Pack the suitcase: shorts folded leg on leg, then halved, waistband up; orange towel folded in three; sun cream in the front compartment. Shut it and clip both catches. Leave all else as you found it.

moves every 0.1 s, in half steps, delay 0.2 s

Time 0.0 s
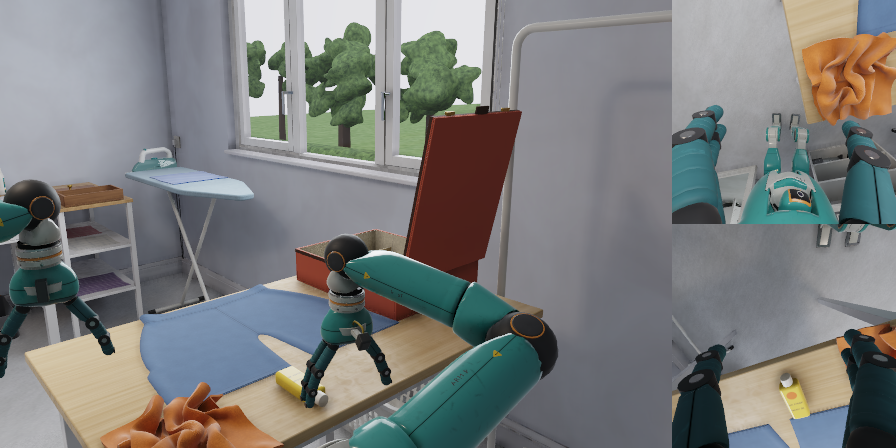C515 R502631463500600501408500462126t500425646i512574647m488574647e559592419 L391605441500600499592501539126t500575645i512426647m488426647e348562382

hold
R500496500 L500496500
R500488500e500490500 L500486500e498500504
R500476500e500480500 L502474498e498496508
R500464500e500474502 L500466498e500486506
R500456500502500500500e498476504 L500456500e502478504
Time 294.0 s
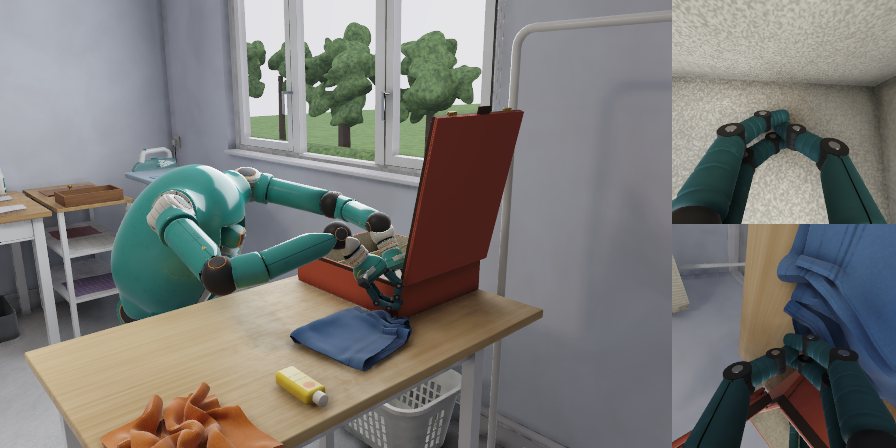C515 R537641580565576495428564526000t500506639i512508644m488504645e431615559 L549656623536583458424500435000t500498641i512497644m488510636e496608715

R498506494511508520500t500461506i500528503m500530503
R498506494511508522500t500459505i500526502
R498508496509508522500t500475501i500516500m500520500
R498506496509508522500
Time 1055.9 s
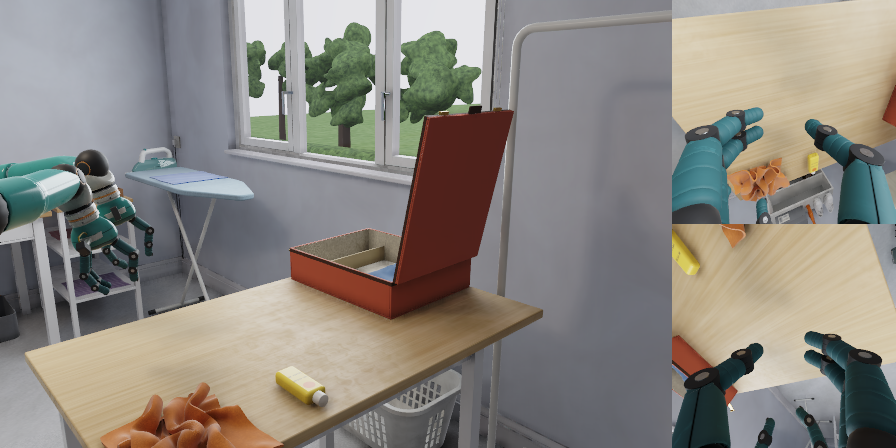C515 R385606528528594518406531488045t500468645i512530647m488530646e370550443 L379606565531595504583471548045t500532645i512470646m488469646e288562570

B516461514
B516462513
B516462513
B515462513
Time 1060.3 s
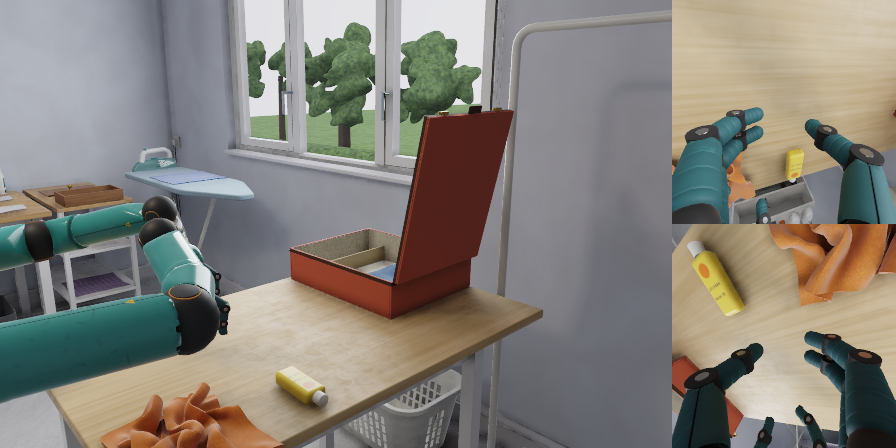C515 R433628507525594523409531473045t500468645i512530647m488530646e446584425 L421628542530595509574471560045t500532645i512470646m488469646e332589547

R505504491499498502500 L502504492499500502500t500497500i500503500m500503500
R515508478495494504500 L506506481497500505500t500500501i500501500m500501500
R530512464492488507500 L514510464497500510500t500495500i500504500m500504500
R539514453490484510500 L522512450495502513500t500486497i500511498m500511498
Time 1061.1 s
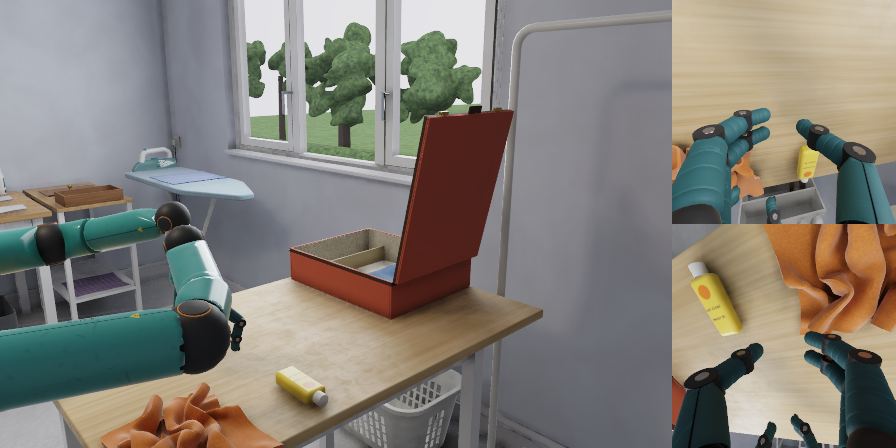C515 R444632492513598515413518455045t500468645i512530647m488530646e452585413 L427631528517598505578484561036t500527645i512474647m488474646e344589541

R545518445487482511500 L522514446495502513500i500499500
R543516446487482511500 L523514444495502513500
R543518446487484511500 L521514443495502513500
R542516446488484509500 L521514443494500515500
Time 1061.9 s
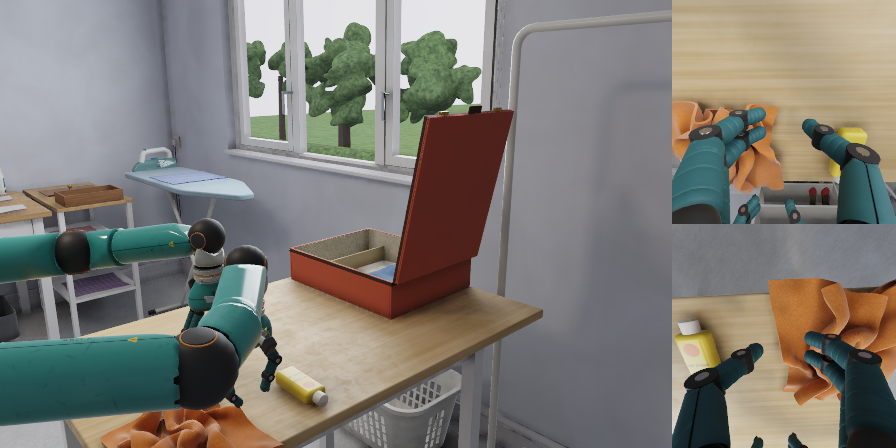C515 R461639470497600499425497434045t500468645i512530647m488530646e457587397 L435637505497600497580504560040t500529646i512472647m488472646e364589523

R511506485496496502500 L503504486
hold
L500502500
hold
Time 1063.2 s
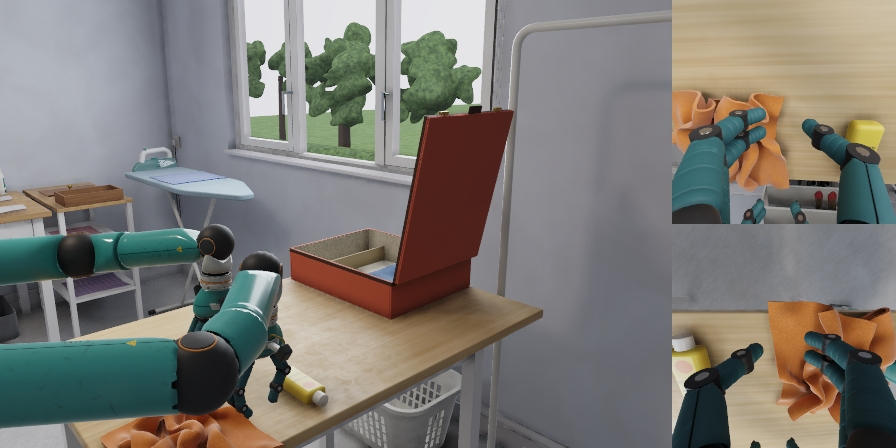C515 R464641466495600496428493431044t500468645i512530647m488530646e457588395 L438639502494600496582507557038t500528645i512473646m488472646e368589517

R506522497501500498500t500499501i500500501m500500501 L521522496501522498500t500502500i500499500m500499500
R506522497i500501501 L514524496501518498500m500499501
R504520498i500502501 L505524496500512500500t500503501i500498501
R501520498t500499500i500501500 L498524496
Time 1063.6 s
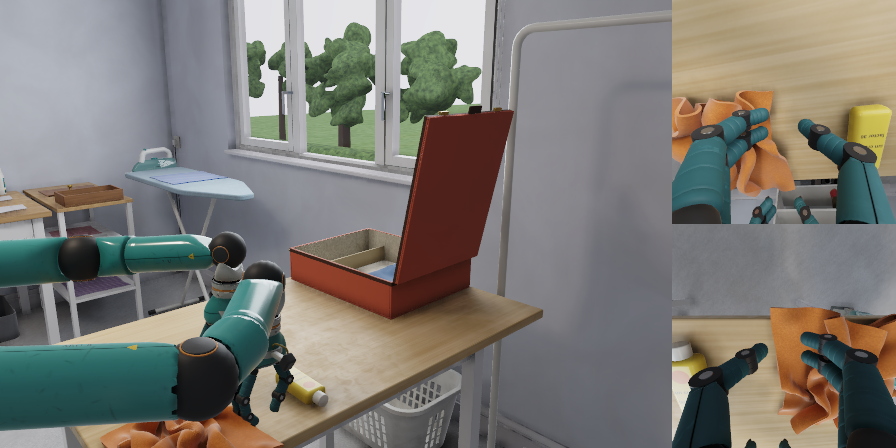C515 R466646466496600496428494431038t500472645i512527647m488528647e457590395 L443643501494600497590507543035t500526645i512475646m488474646e372589511

R500520500 L491524495
R500520500 L486524492
R501520498 L481524489
R501520498 L476526489
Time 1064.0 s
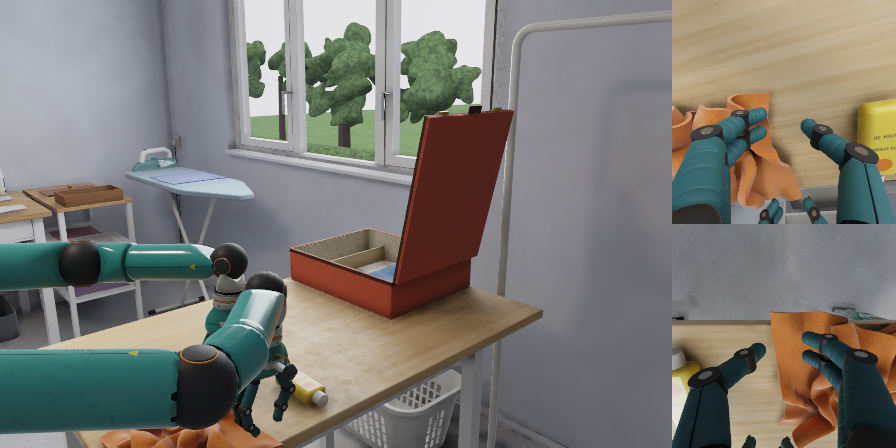C515 R466650465496600496428494431039t500471645i512528647m488528647e457592394 L441649499494600497591507541037t500527646i512474647m488473647e371592512

R500518500 L473524487
R499514502 L473520487
R498510499 L478516490
R498508499 L483512493
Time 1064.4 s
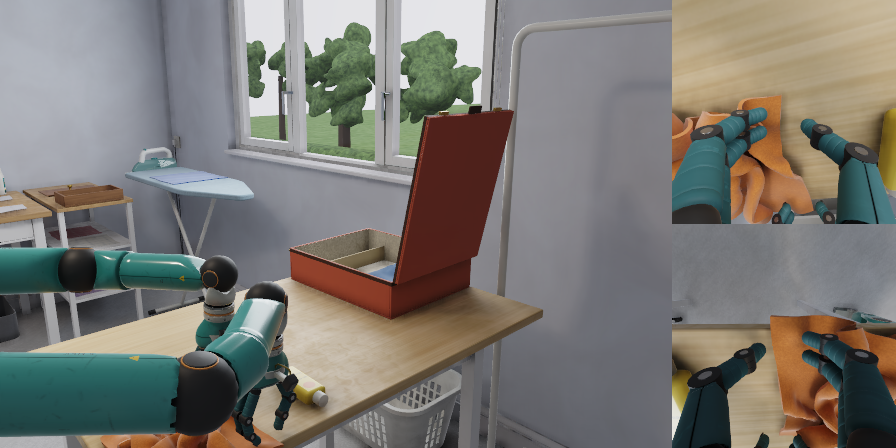C515 R466654465496600496428494431040t500471645i512528647m488528647e456594394 L436653497494600497591506542037t500527646i512474647m488473647e367597517

hold
L497502498
hold
hold
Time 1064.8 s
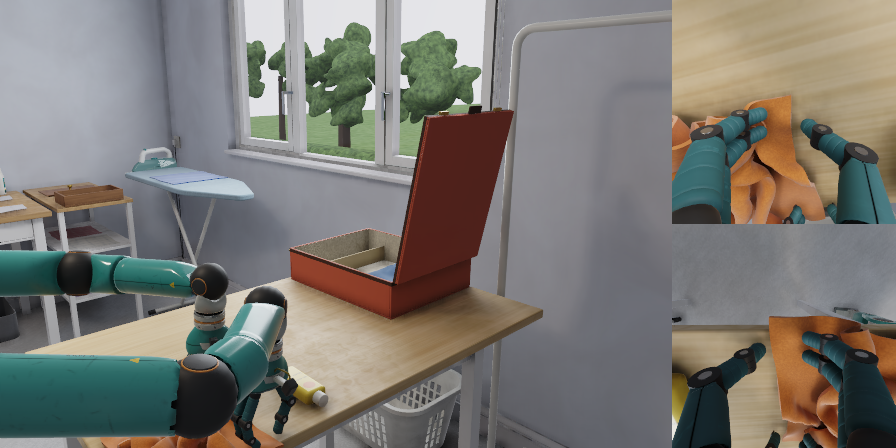C515 R466655465496600496428494431040t500471645i512528647m488528647e456594394 L433655495494600497591507542036t500527646i512474647m488473647e365598519

L505500503m500500499
L510498506
L516498509
L519498511501500498500
L520498514
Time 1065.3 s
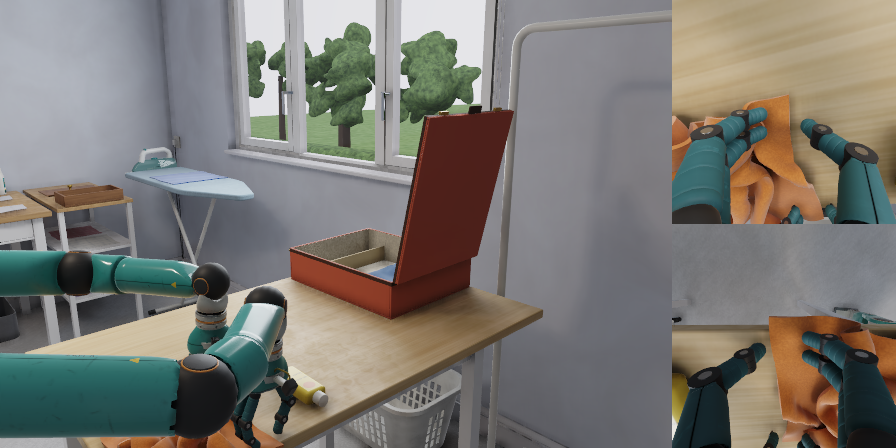C515 R466655465496600496428494431040t500471645i512528647m488528647e456594394 L435655496494600497591507542036t500527646i512474647m488474646e367598517

L520496514
L521498512m500500501
L519498511
L509504508
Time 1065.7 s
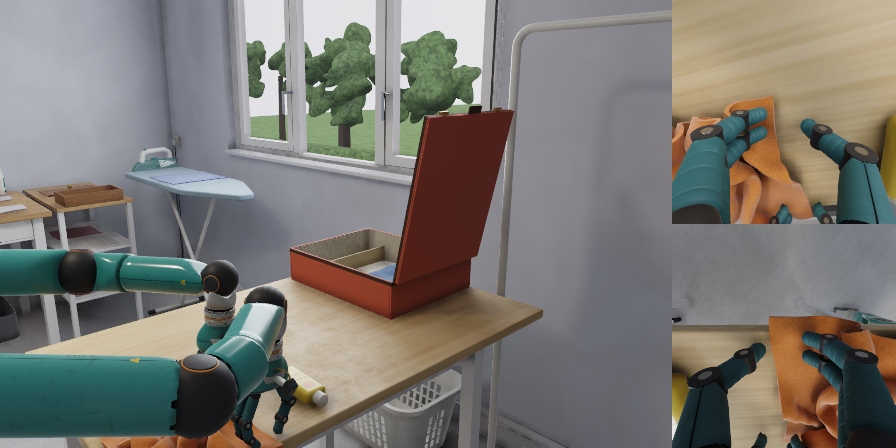C515 R466655465496600496428494431040t500471645i512528647m488528647e456594394 L439655499494600497591506542036t500527646i512474647m488474646e369596514

L497510501
L488510498
L482504495
L480502491
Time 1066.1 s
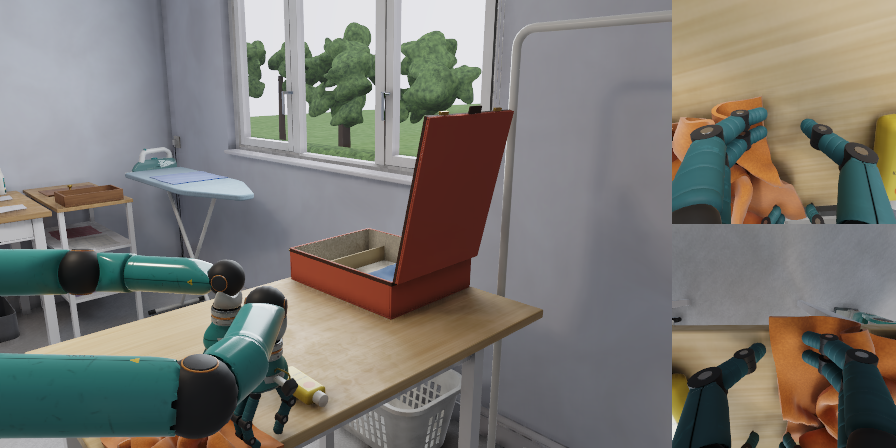C515 R466655465496600496428494431040t500471645i512528647m488528647e456594394 L440656500494600497591506542036t500527646i512474647m488473647e369596514

L479502488
L481502489
L482500492
L488500493
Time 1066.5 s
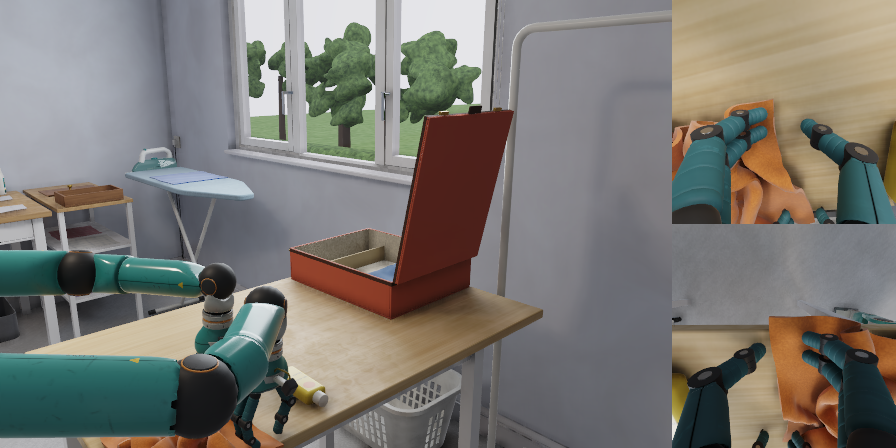C515 R466655465496600496428494431040t500471645i512528647m488528647e456594394 L436656498495600498591506542036t500527646i512474647m488474647e366598518

L491500495
hold
hold
hold
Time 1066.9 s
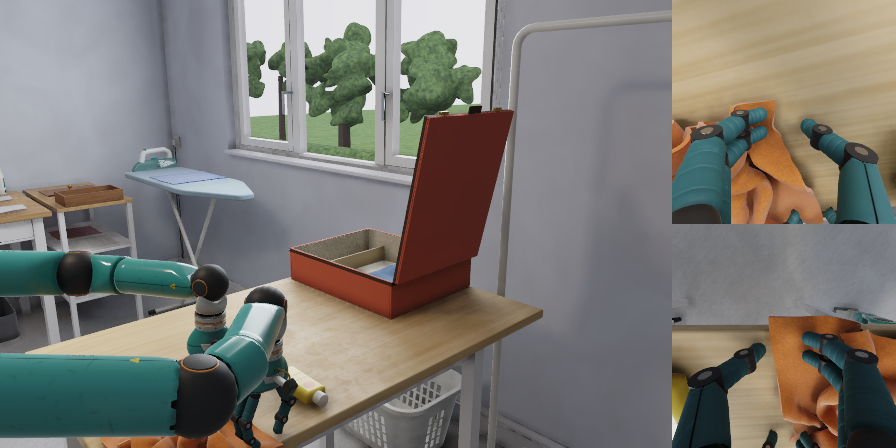C515 R466655465496600496428494431040t500471645i512528647m488528647e456594394 L433656497495600498591506542036t500527646i512474647m488474647e365599520

L501496498
L498490499
L495490497
L489492496
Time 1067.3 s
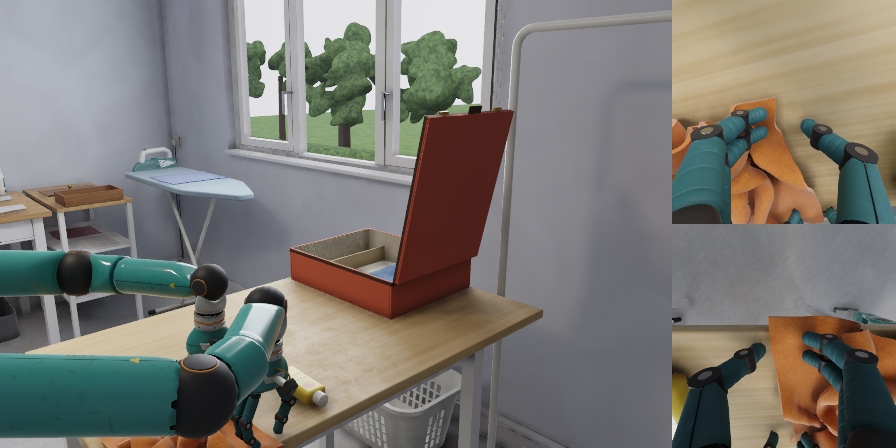C515 R466655465496600496428494431040t500471645i512528647m488528647e456594394 L433655497495600497591506542036t500527646i512474647m488474647e365598520

L482496492
L480500491
L484504491
L488506493
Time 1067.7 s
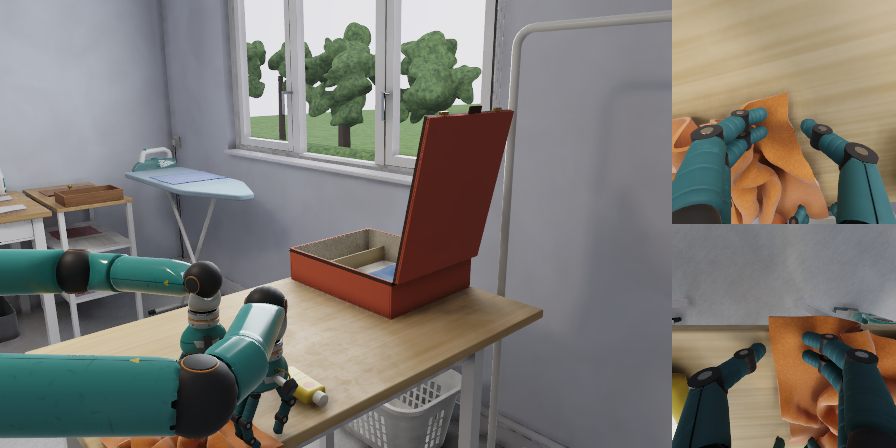C515 R466655465496600496428494431040t500471645i512528647m488528647e456594394 L430654495495600498591506542036t500527646i512474647m488474647e363599522

L493508496
L497508498
L498506499
hold
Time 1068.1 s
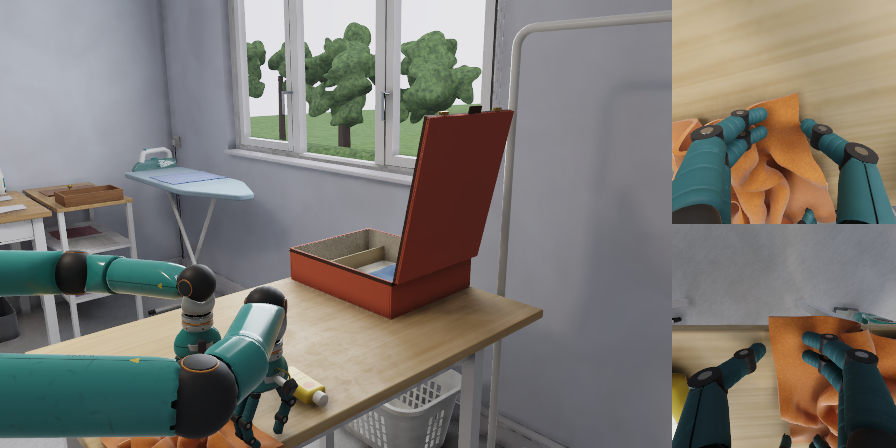C515 R466655465496600496428494431040t500471645i512528647m488528647e456594394 L428656494495600497591506542036t500527646i512474647m488474647e362600523

hold
L503500502m500500499
L507500504
hold
L503500499
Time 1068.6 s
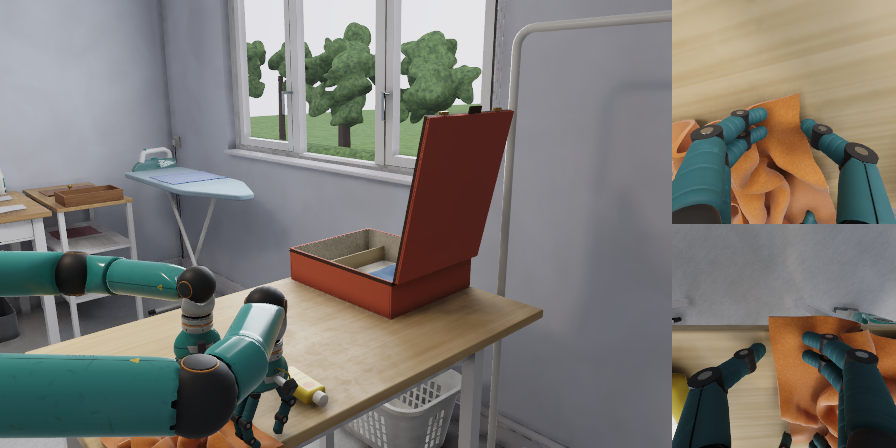C515 R466655465496600496428494431040t500471645i512528647m488528647e456594394 L429656495495600497591506542036t500527646i512474647m488474646e362600523

hold
L500500500m500500501
hold
R500502500 L500502500
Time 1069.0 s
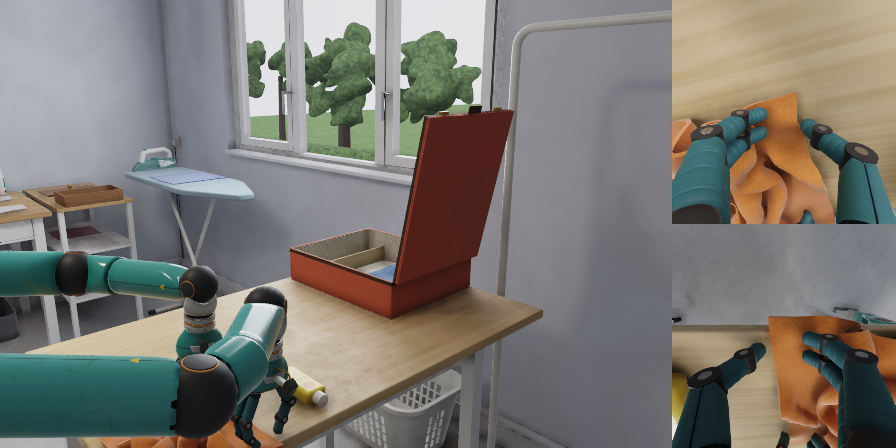C515 R466655465496600496428494431040t500471645i512528647m488528647e456594394 L429656494495600497591506542036t500527646i512474647m488474647e362600522

R500506500 L500504500
R500506500 L500506500
R500506500 L500506500
R500506500 L500506500
R501506498 L500506500
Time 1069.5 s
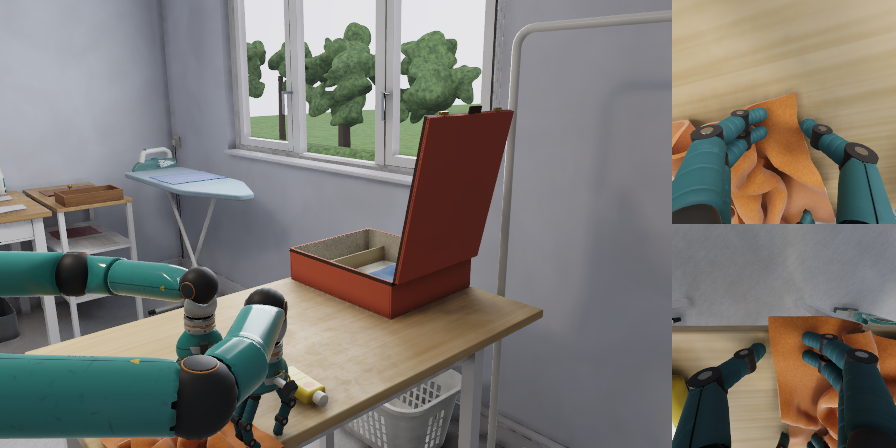C515 R466656465496600496428494431039t500471645i512528647m488528647e456594394 L429657494495600497591506542036t500527646i512474647m488474647e362600522

hold
Ri500501499 Lm500499500
R500506500500500500500 Lm500499499
Rm500500499
Rt500504500i500497500m500495499 Lt500496500i500504500m500504500
Rm500495500 Lt500495500i500505500
Rt500504500i500496500 Li500505500
Rt500505500i500496500m500496500 Lt500495500i500505500m500504500
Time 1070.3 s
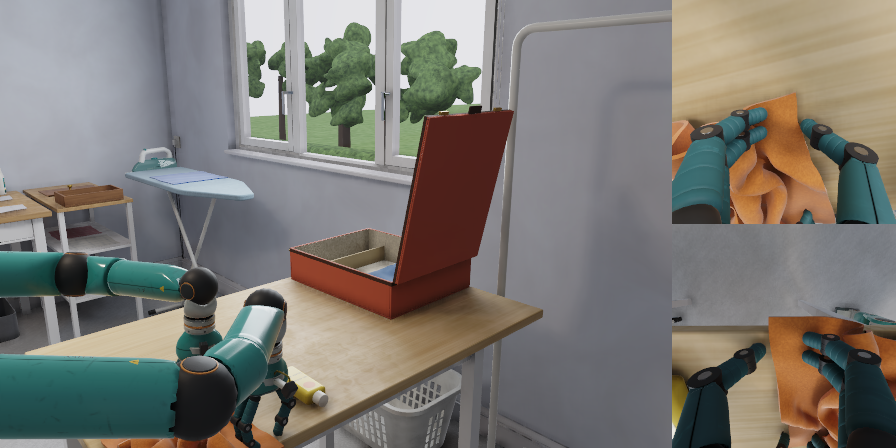C515 R466656465497600496428495431037t500472645i512527646m488526646e456595394 L429657494495600497591506542034t500526646i512475647m488475646e362600522

R501506498m500495500 Lt500495500i500505500m500505500
Rt500505500i500496501m500495500 Lt500495500i500505500
Rt500504500m500495500 Lt500495500i500505500m500505500
Rt500505500i500496500m500495500 Lt500495500i500505500m500505500
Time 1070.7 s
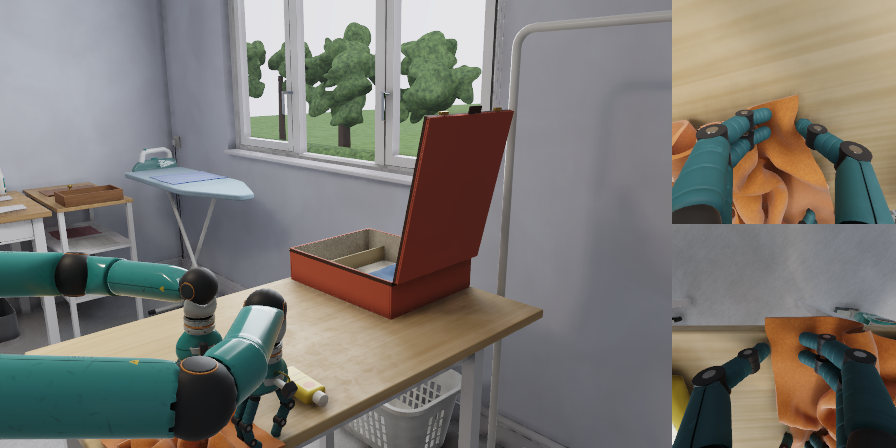C515 R466656465496600496428495431029t500477645i512524646m488522646e456595394 L429657494495600497591506542023t500520646i512480647m488479646e362600522

Rt500505500i500495500m500495500 Lt500495500i500505500
Rt500505500i500495500m500495500 L501506503t500495500i500505500m500505500
Rt500505500i500495500m500495500 Lt500495500i500505500
Rt500505500i500495500m500494500 Lt500495500i500505500m500504500
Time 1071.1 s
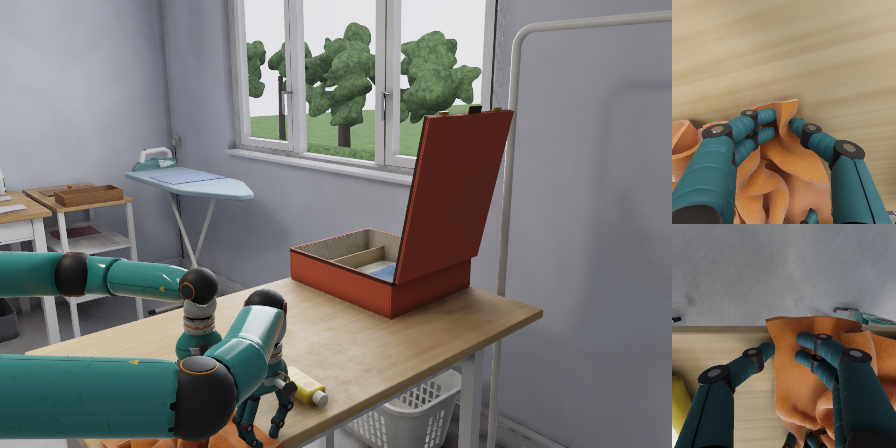C515 R466656465496600496428494431021t500482645i512520647m488519647e456595394 L429657494494600497591506542013t500514646i512484647m488483646e362600522

Rt500505500i500494500m500494500 Lt500495500i500505500m500504500
Rt500506500i500494500m500493500 Lt500495500i500505500m500504500
Rt500506499i500494499m500499499 Lt500494500i500505500m500504500
Rt500506499i500494499 Lt500494499i500501500m500505500
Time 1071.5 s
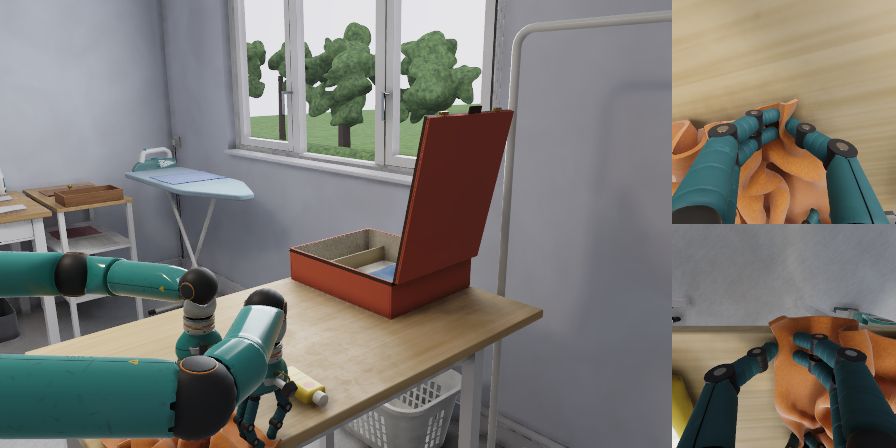C515 R466656465496600496428494431011t500487646i512516647m488515648e456595394 L429657494494600497591506542003t500509646i512489647m488487647e362600522

R502506501t500506499i500494499 Lt500498499m500506500
Rt500505500 L502506501t500496498i500503499m500502499
R502506501t500505500i500494500 Lt500486493i500511496m500509496
Rt500505500i500499500 Lt500476487i500518492m500516492
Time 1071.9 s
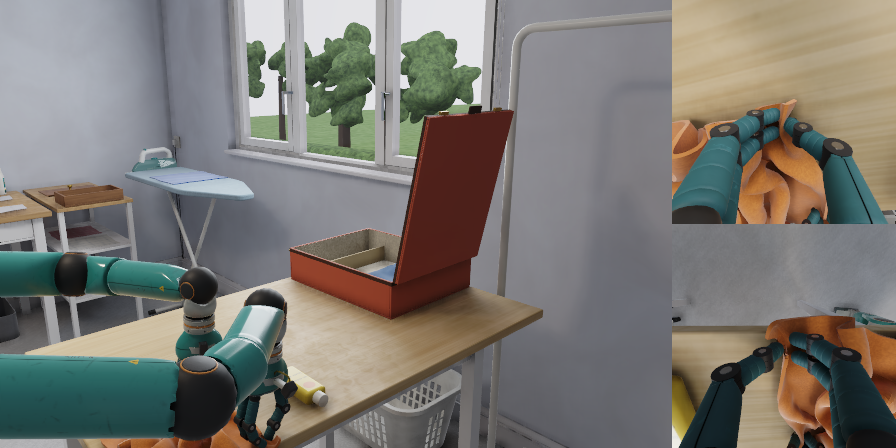C515 R466656465496600496428494431004t500492645i512513647m488515646e456595394 L429656494495600497591506542003t500508647i512488647m488488648e362600522

Rt500502499i500498499 Lt500470481i500524488m500522489
Rt500511494i500489496m500491497
Rt500521487i500481492m500483493
Rt500526482i500476488m500478490
Rt500523485i500482491
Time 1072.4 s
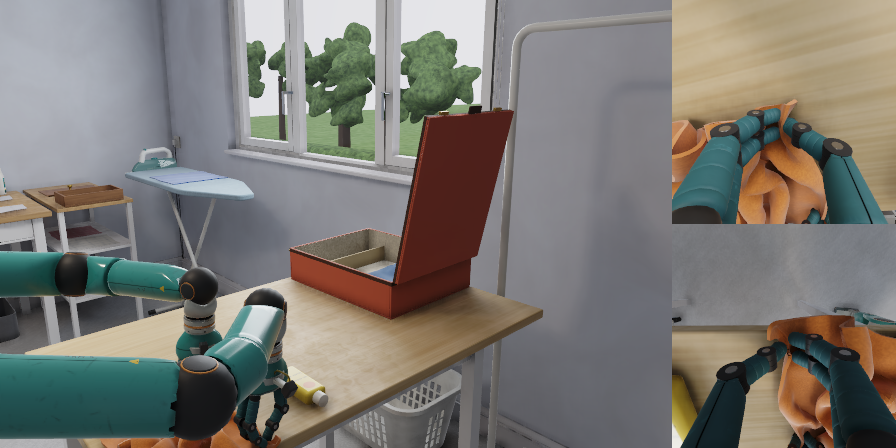C515 R466656465496600496428494431000t500497644i512510646m488514646e456595394 L429657494495600497591506542000t500506646i512489647m488489646e362600522

hold
R501506498 L499506502
hold
Ri500489494
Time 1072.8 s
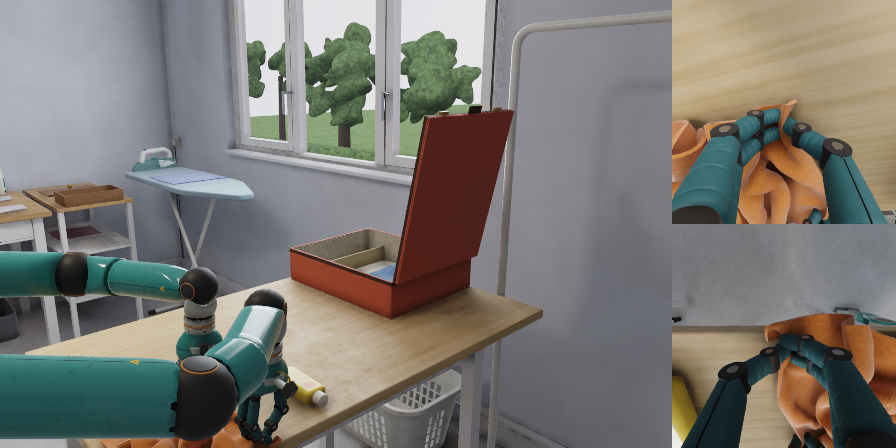C515 R466656465496600496428495431000t500500643i512500643m488513645e456595394 L429657494495600497591506542000t500506646i512489647m488489646e362600522

hold
hold
R500508500
hold
R501506498
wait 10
R500504500t500517488i500493495m500483493
R500502500501500498500t500499497i500507501m500496498
R498498499t500482502i500522504m500511501
R498494499501500498500t500469503i500528504m500517502
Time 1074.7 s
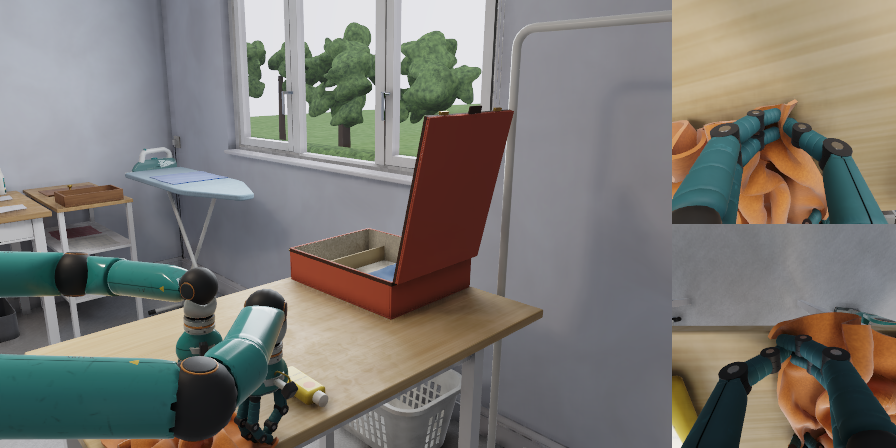C515 R466656465496600496428495431000t500499643i512502643m488513645e456595394 L429657494495600497591506542000t500506646i512490646m488489646e362600522

R500490500502500497500t500468503m500519502
R500488500t500481501i500514501m500511501
R500490500501500498500t500495500m500504500
R500492500501500498500
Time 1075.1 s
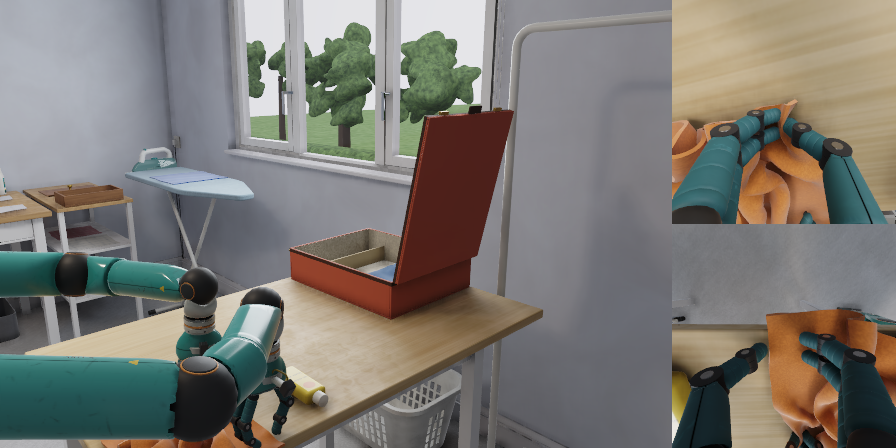C515 R465654465498600498428497431045t500467646i512528647m488531647e457594393 L429657494495600497591506542000t500506646i512490646m488490646e362600522

R500494500t500502500m500499500
R500496500503500499500
hold
R500500500
